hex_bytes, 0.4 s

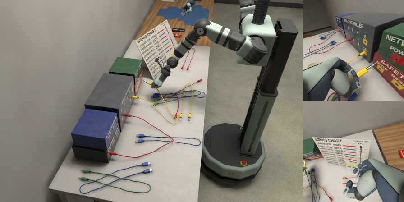R 239 710 1775, -7 53 -84, -56 68 48, 14, tips 14 20 90, 14 58 91, 5 37 62, -8 34 56. L -9 982 1306, -51 79 33, 28 -21 94, 0, tips 14 -30 91, 16 -43 92, 6 -38 53, -8 -37 47. Base. Camera 1867, -1 65 76, 100 1 0

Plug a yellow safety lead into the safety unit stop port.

800800800800800800D2480080080080080080080080080080080080074A7DAA4E85D84872BFFA800800800800800800800800800800800800800800800
